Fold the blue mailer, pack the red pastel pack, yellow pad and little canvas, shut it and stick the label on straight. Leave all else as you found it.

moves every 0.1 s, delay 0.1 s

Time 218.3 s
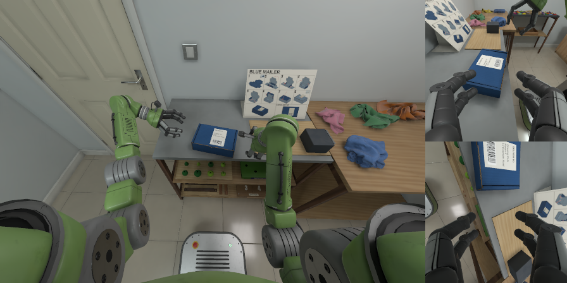C552 R546626345500587550522452585069t518457647i518542647m482542646r482458647e551620255 L462624370588547499498500400071t519543646i518456647m482457646r482543646e433607299

hold
hold
hold
hold
hold
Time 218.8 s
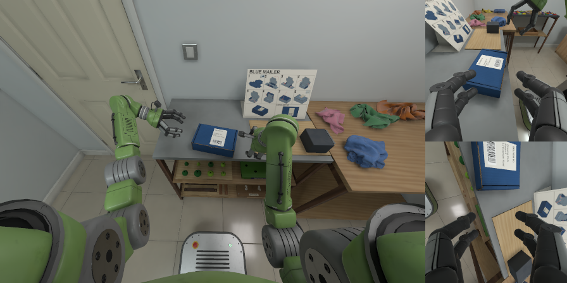C552 R546626345500587550522452585069t518457647i518542647m482542646r482458647e551621255 L462624370588547499498500400071t519543646i518456647m482457646r482543646e433607299

done
